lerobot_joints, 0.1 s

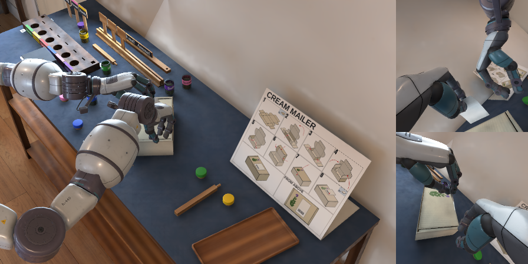R joints 85 28 -64 82 58 -63 11, 860 -22 146, 0 0 -100, 80 60 0, 14, tips 21 41 153, 30 75 154, 6 76 154. L joints 59 38 -48 103 -12 -38 63, 866 116 191, 71 -16 -69, -67 15 -73, 0, tips 21 -49 152, 30 -65 154, 6 -67 155. Torso joints 489. Base. Camera 592 -1150 1324, 24 66 -71, 94 -34 0
{"right_j1.pos": 85.2, "right_j2.pos": 27.6, "right_j3.pos": -63.5, "right_j4.pos": 81.8, "right_j5.pos": 57.9, "right_j6.pos": -62.6, "right_j7.pos": 11.4, "right_grip.pos": 12, "right_thumb_x.pos": 21.1, "right_thumb_y.pos": 40.9, "right_thumb_z.pos": 152.9, "right_index_x.pos": 30.0, "right_index_y.pos": 75.1, "right_index_z.pos": 154.4, "right_middle_x.pos": 5.9, "right_middle_y.pos": 75.7, "right_middle_z.pos": 154.1, "left_j1.pos": 59.0, "left_j2.pos": 38.1, "left_j3.pos": -47.7, "left_j4.pos": 103.5, "left_j5.pos": -11.7, "left_j6.pos": -37.6, "left_j7.pos": 62.6, "left_grip.pos": 0, "left_thumb_x.pos": 21.3, "left_thumb_y.pos": -48.7, "left_thumb_z.pos": 152.3, "left_index_x.pos": 29.7, "left_index_y.pos": -64.6, "left_index_z.pos": 154.3, "left_middle_x.pos": 6.3, "left_middle_y.pos": -67.4, "left_middle_z.pos": 154.8, "t1.pos": 489.4, "forward.pos": 0.0, "left.pos": 0.0, "turn_left.pos": 0.0}

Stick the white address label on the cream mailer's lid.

{"right_j1.pos": 85.2, "right_j2.pos": 27.6, "right_j3.pos": -63.5, "right_j4.pos": 81.9, "right_j5.pos": 57.9, "right_j6.pos": -62.6, "right_j7.pos": 11.4, "right_grip.pos": 12, "right_thumb_x.pos": 21.8, "right_thumb_y.pos": 40.7, "right_thumb_z.pos": 152.9, "right_index_x.pos": 30.0, "right_index_y.pos": 74.2, "right_index_z.pos": 154.3, "right_middle_x.pos": 5.9, "right_middle_y.pos": 75.7, "right_middle_z.pos": 154.1, "left_j1.pos": 58.9, "left_j2.pos": 38.2, "left_j3.pos": -47.6, "left_j4.pos": 103.5, "left_j5.pos": -11.7, "left_j6.pos": -37.6, "left_j7.pos": 62.6, "left_grip.pos": 0, "left_thumb_x.pos": 20.6, "left_thumb_y.pos": -55.5, "left_thumb_z.pos": 150.2, "left_index_x.pos": 29.8, "left_index_y.pos": -60.6, "left_index_z.pos": 152.0, "left_middle_x.pos": 6.5, "left_middle_y.pos": -65.2, "left_middle_z.pos": 153.9, "t1.pos": 489.4, "forward.pos": 0.2, "left.pos": 0.0, "turn_left.pos": 0.0}
